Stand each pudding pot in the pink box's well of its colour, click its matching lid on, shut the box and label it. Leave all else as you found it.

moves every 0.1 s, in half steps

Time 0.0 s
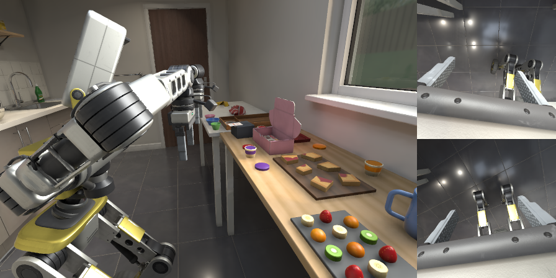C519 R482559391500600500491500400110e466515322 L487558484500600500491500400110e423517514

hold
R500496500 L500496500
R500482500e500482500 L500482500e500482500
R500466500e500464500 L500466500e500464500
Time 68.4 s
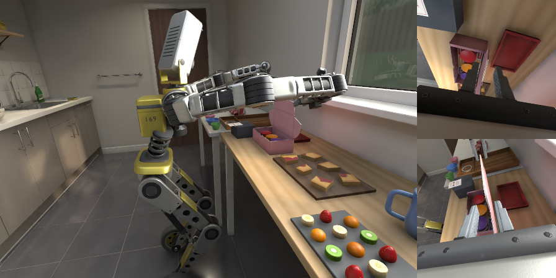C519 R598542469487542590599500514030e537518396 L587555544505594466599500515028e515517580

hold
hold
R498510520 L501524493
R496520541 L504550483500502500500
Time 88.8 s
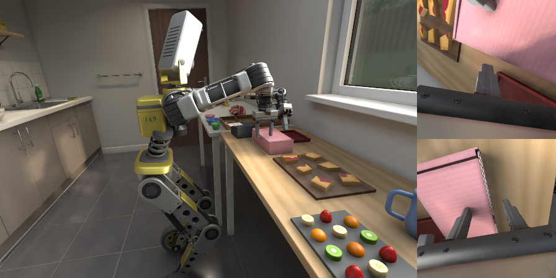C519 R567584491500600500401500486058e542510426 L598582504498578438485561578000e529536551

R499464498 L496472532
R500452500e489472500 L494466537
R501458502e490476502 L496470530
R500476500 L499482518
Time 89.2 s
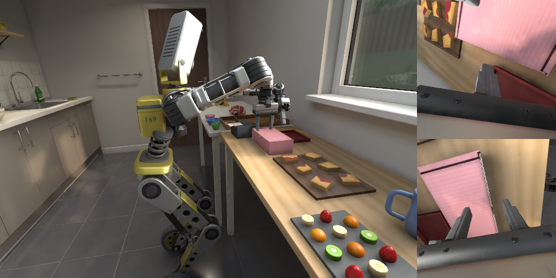C519 R567575491500600500401500485058e540505426 L598575511498578438485561578000e528533557

R500492500
hold
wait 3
R500502500
R500504500
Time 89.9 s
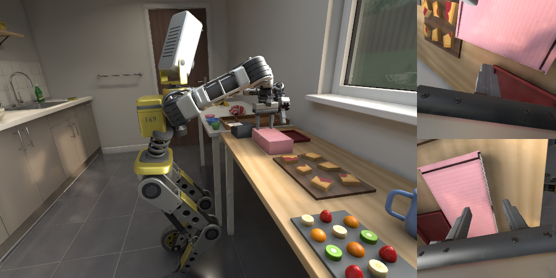C519 R567575491500600500401500486058e540505426 L598575511498578438485561578000e528533557

hold
hold
hold
B497500505
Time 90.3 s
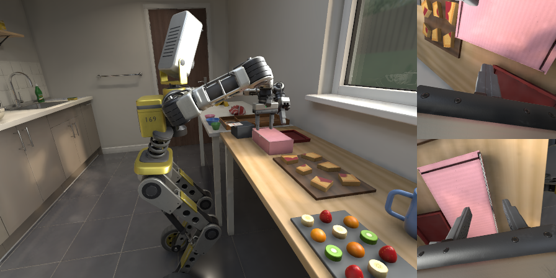C519 R567575491500600500401500485058e540505426 L598575511498578438485561578000e528533557

B489500518
R499498503 L497498503 B477499536
B466498550
B461498558
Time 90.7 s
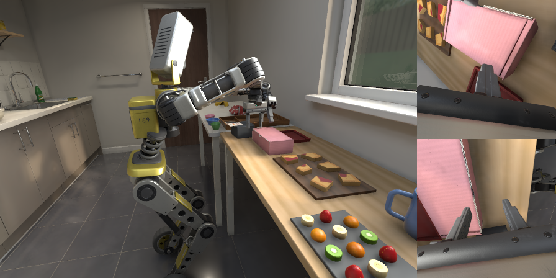C519 R554575503500600500404500474058e537505433 L582575527505578438475561575000e511533563

B461498559
B466499552
B475499538
B487499519
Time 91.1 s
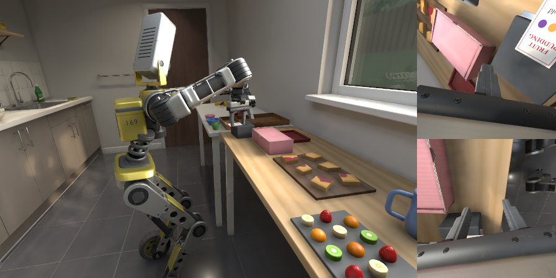C519 R536575514500600500408500460058e528505444 L561575542514578439465561571000e483533568

R504502498
L503504497
hold
L500500500
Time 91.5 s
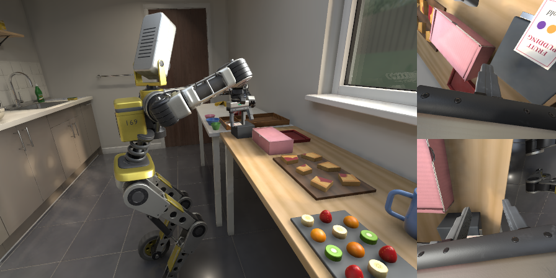C519 R537575514500600500408500460058e528505444 L561575541514578439465561571000e482533568

hold
hold
R504500498500504500460 L498496501501502497540
R522498495504524500460 L488480503510510487540
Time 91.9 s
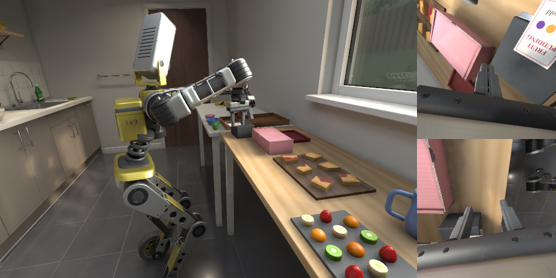C519 R538575514500600500407500464034e528505444 L561574541515579440468561572015e482532568

R544496490508544503460 L477464503519518474540
R560496487511562504481 L467458503528528464520
R572496485511576506500 L459458505536536456500
R579494481513584510500 L454466504541542454500
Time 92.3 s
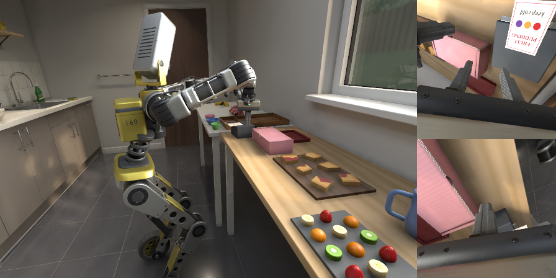C519 R552574511498600509401497514000e530507439 L553565543527586456503545589051e470524582

R584494482514586512500 L451478503546544454500
R585494481512586512500e504510489 L451494503549546457500
R584494482512586517500e504512498 L451504503552546463500
R584492482512586519500 L451512503553546466500
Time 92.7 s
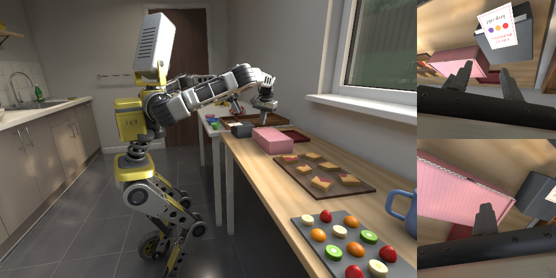C519 R571572507496598521432482571000e531510437 L542564544543587478543502590051e458518591

R584494482511584521500 L452518505556544467500
R574494484509576520500 L452522505557544471500
R562496487508564518500 L452522505559544475500
R542496491506542513500 L452520505562542478500
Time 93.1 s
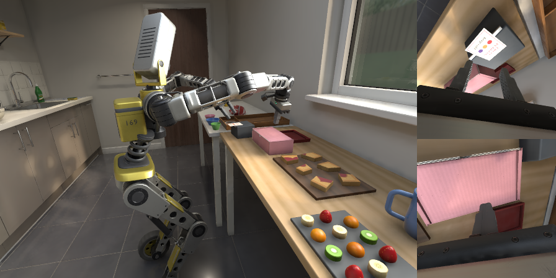C519 R586571503495595530482470594000e532516441 L532569545558581499565454561051e450515595

L452516505566538481500e490478498
R503500501 L456508504559534486500
R502500499499500498500 L466500502548528490500
L479500502532516493500
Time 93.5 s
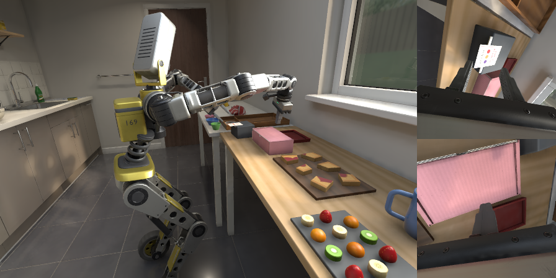C519 R587571503495595530486469594000e533518442 L523570545568572516569430520051e448511595

R500500500 L492500501
L498500501503500501500
hold
hold
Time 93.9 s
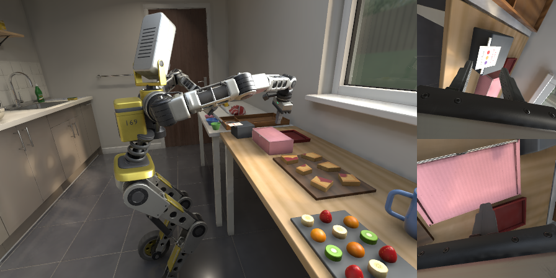C519 R587571503495595530485470594000e533517442 L522570545568571518569429517051e448510594

L509510501500502500500
L522524499500504500500
L528530499500504500500
L529528501
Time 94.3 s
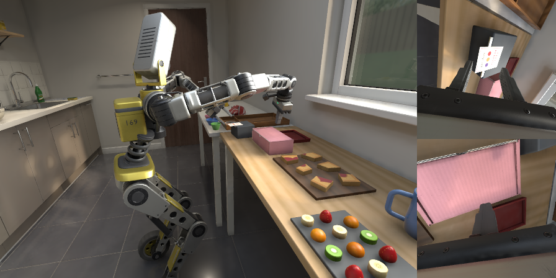C519 R587571503495595530485470594000e533517442 L527575545569571516569429515051e451513594

L526526504500502500500
L524526505
L517518504
hold
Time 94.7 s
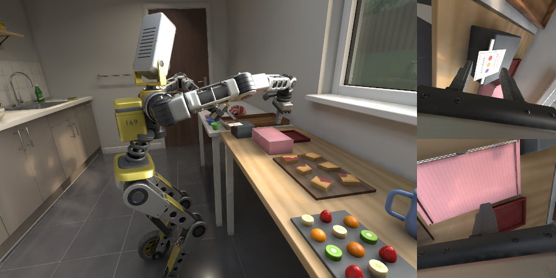C519 R587571503495595530485470594000e533517442 L531580546569571516569429515051e454516593

L500500500
L500500500499500498460
L500500500500500500460e501494497
L500500500500500500460
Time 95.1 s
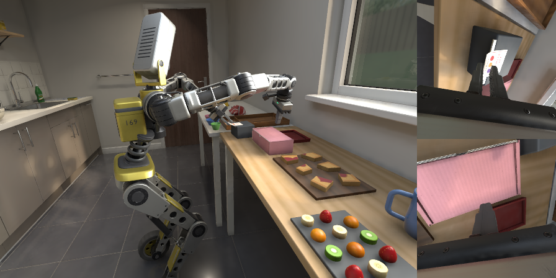C519 R587571503495595530485470594000e533517442 L531579546569571516569429515011e454516593

L505496502499500498487
hold
hold
hold
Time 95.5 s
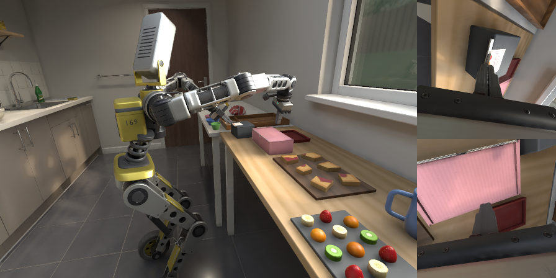C519 R587571503495595530485470594000e533517442 L531579546569570515569429515000e454516593

hold
L502482499
L505460496
L522452475
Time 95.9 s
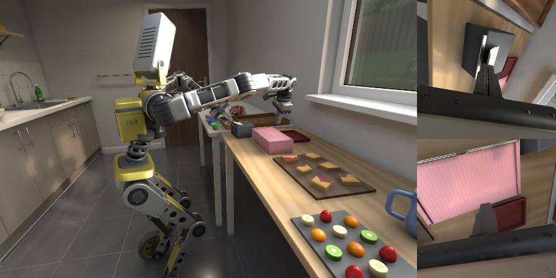C519 R587571503495595530485470594000e533517442 L532574545569571515569429515000e453514593

L541460454501502497500
L558470436500504496500e558478447
L568474425500504496500
L573480421500504496500
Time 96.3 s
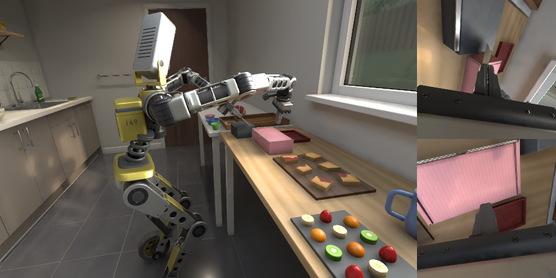C519 R587571503495595530485470594000e533517442 L546567531571569514567427513000e465509582

L573486421500504496500
L573490421500502496500
L574494418500502496500
L574500418502504495500e550514413
